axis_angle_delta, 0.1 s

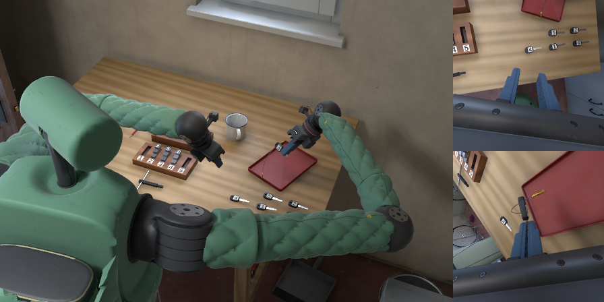R 765 -382 133, -13 57 -81, 67 -56 -50, 1. L 544 -189 244, 37 -20 -91, -48 -88 0, 29. Camera -615 -522 1378, 72 18 -67, 25 -97 1

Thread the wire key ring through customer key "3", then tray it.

right position: 3.5 -1.2 -0.6; rotation: -0.48 0.82 0.32 4.8; gripper: 0.0
left position: 0.0 0.0 0.0; rotation: -0.54 0.17 -0.83 0.1
